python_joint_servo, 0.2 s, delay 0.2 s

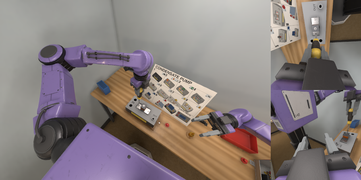R joints 105 65 52 104 143 107 30, 348 -174 260, -60 80 -5, 80 60 0, 56. L joints 113 51 79 122 -40 -107 -8, 405 152 262, 0 0 -100, -93 37 0, 28. Torso joints 802. Base. Camera 116 34 690, 54 27 -80, 45 -89 0
right.servo_j([1.826, 1.136, 0.905, 1.818, 2.499, 1.871, 0.530])
right.gripper.move(0.056)
left.servo_j([1.976, 0.896, 1.373, 2.134, -0.703, -1.869, -0.144])
left.gripper.move(0.028)
torso.move(0.802)
base.move(0.000, 0.000, 0.000)

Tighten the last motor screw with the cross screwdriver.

right.servo_j([1.826, 1.137, 0.905, 1.819, 2.498, 1.871, 0.531])
left.servo_j([1.988, 0.897, 1.354, 2.135, -0.708, -1.855, -0.079])
left.gripper.move(0.000)
